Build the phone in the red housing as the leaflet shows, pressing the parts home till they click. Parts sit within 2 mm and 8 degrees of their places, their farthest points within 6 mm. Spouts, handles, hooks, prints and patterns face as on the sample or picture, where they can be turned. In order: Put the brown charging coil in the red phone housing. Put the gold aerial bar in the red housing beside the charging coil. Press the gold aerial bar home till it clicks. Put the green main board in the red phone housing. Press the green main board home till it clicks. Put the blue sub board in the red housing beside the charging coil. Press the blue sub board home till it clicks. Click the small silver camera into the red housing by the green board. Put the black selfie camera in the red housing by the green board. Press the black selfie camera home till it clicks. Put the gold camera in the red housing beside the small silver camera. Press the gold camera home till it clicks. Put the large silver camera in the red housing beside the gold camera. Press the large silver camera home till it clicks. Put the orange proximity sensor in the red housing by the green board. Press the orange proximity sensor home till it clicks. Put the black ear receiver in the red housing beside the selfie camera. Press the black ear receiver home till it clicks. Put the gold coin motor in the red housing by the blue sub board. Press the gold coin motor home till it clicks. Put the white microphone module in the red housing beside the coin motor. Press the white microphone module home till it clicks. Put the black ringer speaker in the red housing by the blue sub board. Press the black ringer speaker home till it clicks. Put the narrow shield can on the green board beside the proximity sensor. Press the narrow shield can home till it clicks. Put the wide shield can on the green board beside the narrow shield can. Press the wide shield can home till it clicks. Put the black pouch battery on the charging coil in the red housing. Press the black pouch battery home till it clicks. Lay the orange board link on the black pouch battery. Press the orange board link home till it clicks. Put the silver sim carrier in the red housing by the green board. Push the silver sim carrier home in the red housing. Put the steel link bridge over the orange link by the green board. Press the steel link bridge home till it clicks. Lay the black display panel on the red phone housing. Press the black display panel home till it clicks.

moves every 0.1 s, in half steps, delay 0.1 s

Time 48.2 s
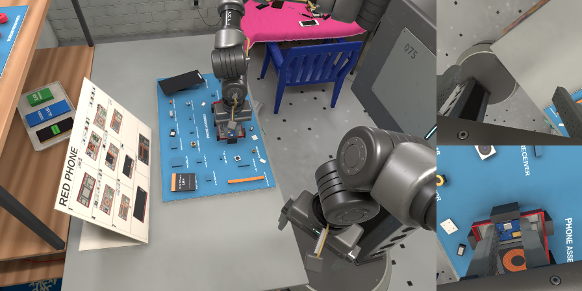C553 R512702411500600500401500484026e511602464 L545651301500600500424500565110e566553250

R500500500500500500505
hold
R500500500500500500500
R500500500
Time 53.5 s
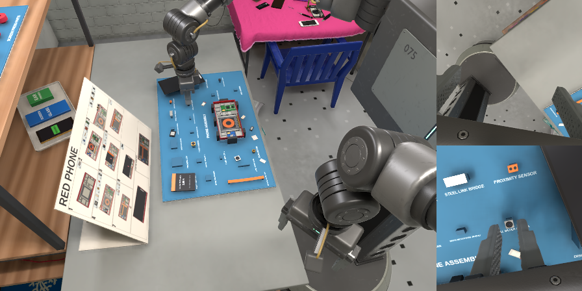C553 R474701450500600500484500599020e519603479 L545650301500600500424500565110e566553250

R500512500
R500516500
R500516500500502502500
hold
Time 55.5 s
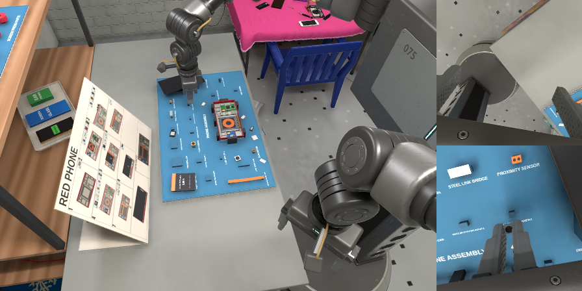C553 R478698447499600500484500599010e521601483 L545651301500600500424500565110e566553250

R591496455e512496519
R590504455500502498500
R578508461
R559508469
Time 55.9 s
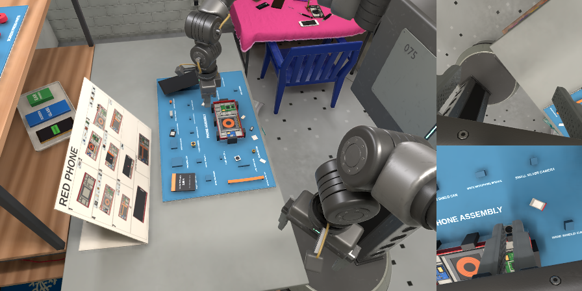C553 R495697439499600500485500599010e523601486 L545650301500600500424500565110e566553250

R532504482
R513502494
R502500500
hold
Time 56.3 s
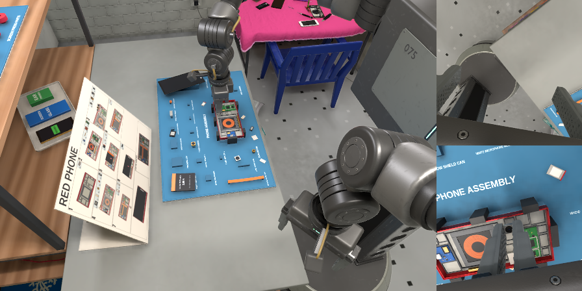C553 R501698436500600500485500599010e523602486 L545651301500600500424500565110e566553250

hold
R500506500
R500512500
R502516500
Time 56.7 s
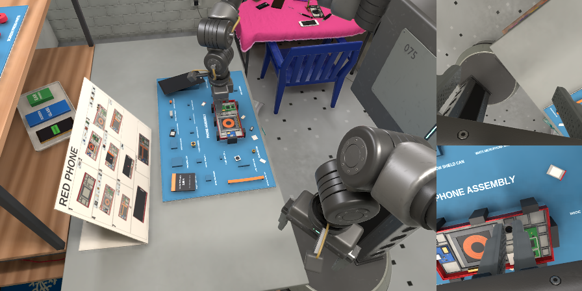C553 R501699436500600500485500599010e523603486 L545651301500600500424500565110e566553250

R500514500
R500510500
R500508500
R500506500
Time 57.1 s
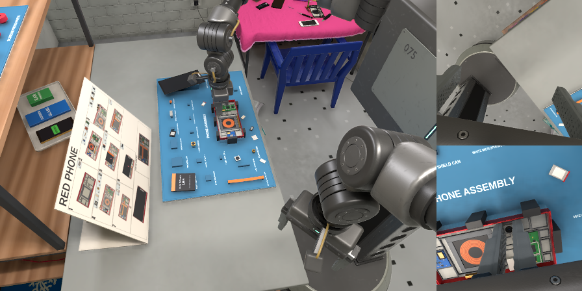C553 R501701436500600500485500599010e523604485 L545651301500600500424500565110e566553250

R500508500
R500510500
R500512500
R500512500
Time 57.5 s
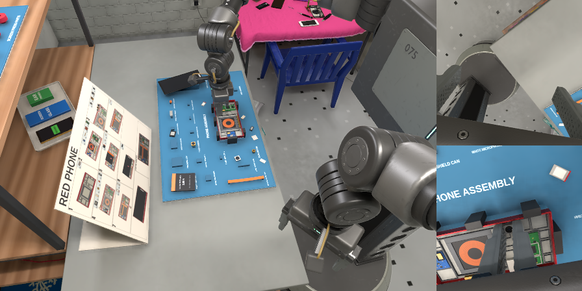C553 R501701436500600500485500599010e523604485 L545650301500600500424500565110e566553250

hold
hold
R500506500
R500500500500500500510
R500500500500500500504
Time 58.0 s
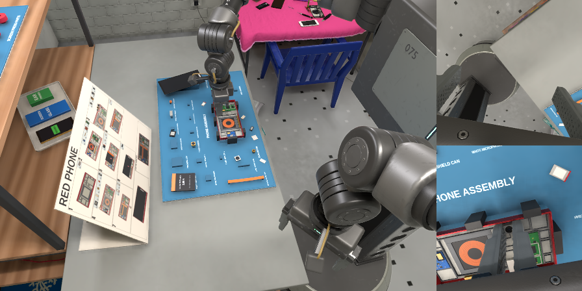C553 R501701436500600500485500599010e523604485 L545651301500600500424500565110e566553250

R500498498
R502490498
R502480502500502500500
R502476516500514500500
